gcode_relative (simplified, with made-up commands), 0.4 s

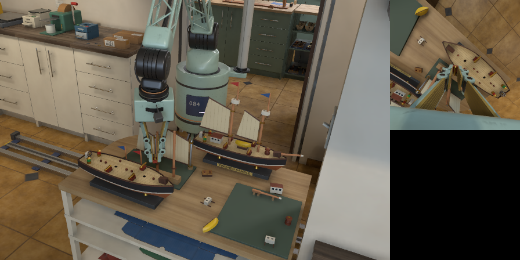R 843 -46 974, -12 -3 -99, 28 -96 0, 14. Base. Camera 1814 217 1635, -87 -12 -49, -16 99 4

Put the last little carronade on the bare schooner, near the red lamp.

G91 G1 X-24.4 Y-88.6 Z5.5 A0.0 B0.0 C-21.0 S0.4
